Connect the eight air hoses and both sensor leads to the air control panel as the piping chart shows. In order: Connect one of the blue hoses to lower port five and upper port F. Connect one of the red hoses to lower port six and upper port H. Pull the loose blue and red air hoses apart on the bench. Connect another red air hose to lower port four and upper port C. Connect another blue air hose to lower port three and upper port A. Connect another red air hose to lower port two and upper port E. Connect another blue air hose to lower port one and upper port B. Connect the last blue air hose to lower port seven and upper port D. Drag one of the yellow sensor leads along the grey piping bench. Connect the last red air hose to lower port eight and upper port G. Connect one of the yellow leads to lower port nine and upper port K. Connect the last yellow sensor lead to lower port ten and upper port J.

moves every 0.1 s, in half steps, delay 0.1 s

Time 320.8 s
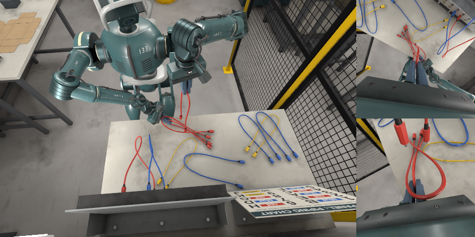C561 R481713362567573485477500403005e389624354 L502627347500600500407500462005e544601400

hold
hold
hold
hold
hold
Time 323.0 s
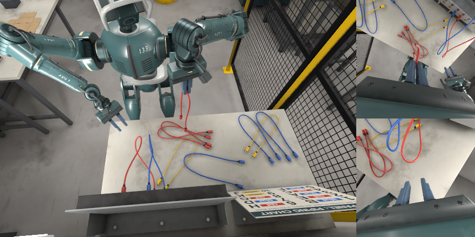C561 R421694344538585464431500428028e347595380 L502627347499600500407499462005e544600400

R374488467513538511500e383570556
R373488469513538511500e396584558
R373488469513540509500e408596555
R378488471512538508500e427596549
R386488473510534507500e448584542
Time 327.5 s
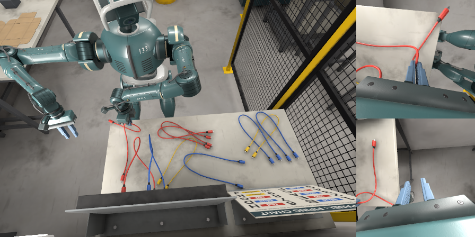C561 R368688332508594467403500475028e308632401 L430708356498600496504504600005e502630360

L502578528508500497500e487544491
L500560513503500499523e489534495
L500534504e495518497
hold
hold
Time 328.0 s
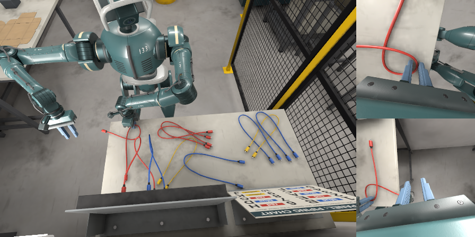C561 R368688332508594467403500475028e308632401 L430723362500600500505500600021e498640358

hold
hold
L498494499
L500468500
L501440498
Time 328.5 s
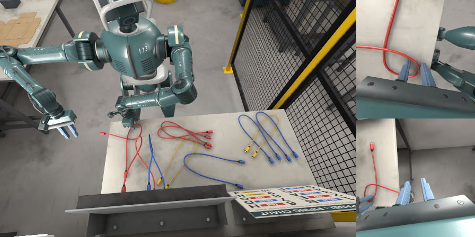C561 R368688332508594467403500475028e308632401 L430722361500600500504500600028e499640358

L501420498
L500414500e511454510
L500430500e506458510
L500454500
L500476500
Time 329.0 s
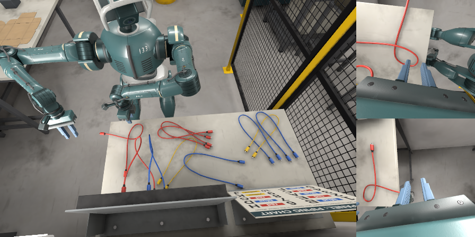C561 R368688332508594467403500475028e308632401 L430703361500600500504500600028e502629360

L500488500
L500494500501500498500
hold
hold
hold
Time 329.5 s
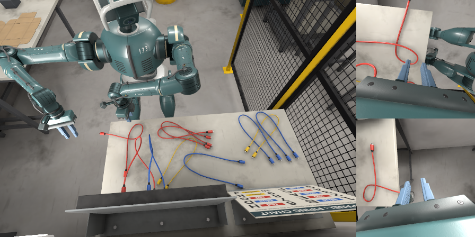C561 R368688332508594467403500475028e308632401 L430700361500600500505500600028e502628361

R506486487 L483510489499504502500
R513470473e512488475 L465520476501510503500
R520454459 L439528461500516504500
R524450456 L422534451499520506500
R522452460 L418538449499522506500
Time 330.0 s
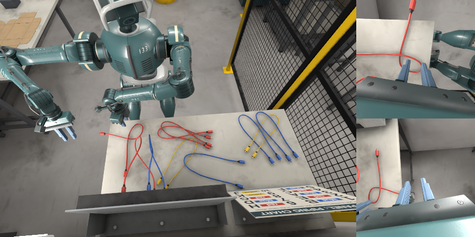C561 R371681326508594467403500475028e310629396 L421705355498600501513500599028e496631360

R518464469 L427538453500520504500
R511476478 L449532468500516504500e450526502
R506486487 L470526483500510504500e472516502
R504490493 L487516491e488508501
R503494495 L494508495499502502500e496506500
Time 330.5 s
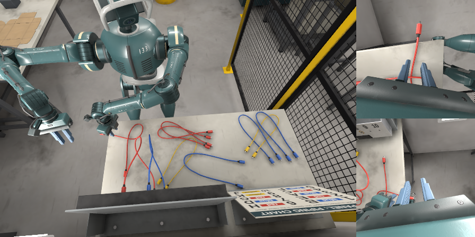C561 R375674320508594467403500475028e315623390 L408713347495600502527499596028e481640359

Le500502500
R500500500 L498500499
hold
hold
L499514502
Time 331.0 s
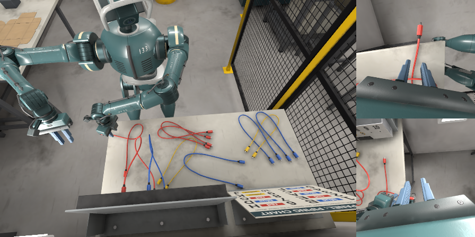C561 R375674319508594467403500475028e316623390 L407714346495600502527500596028e481641359

L497530501
L497538501
L497536501
L498532504
L499528502
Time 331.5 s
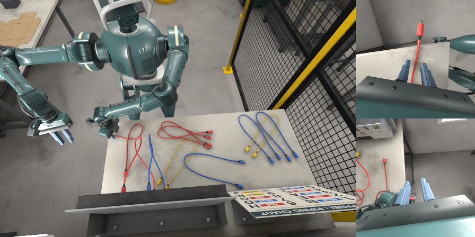C561 R375674319508594467403500475028e316623390 L407721346495600502527500596028e479645359

L500516500
hold
hold
L500500500498500499472
hold
hold
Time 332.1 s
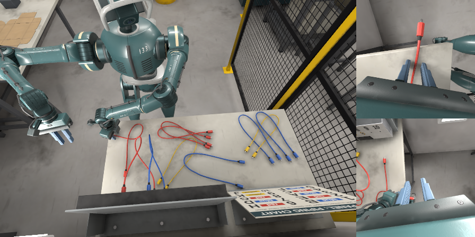C561 R375674319508594467403500475028e316623390 L407724347495600501527500596026e479647359

hold
hold
hold
hold
hold
L505486498502488501500
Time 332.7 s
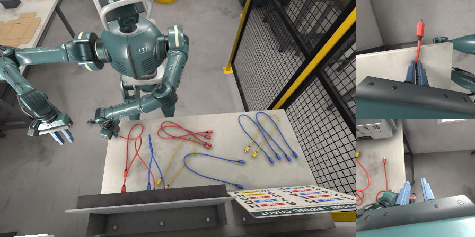C561 R375674319508594467403500475028e316623390 L407724347495600501527500596005e479647359

L515474496502474501500
L544478488500460500500
L569494482500450500500e559478493
L583502476502446501500e573478496
L581504475502448501500
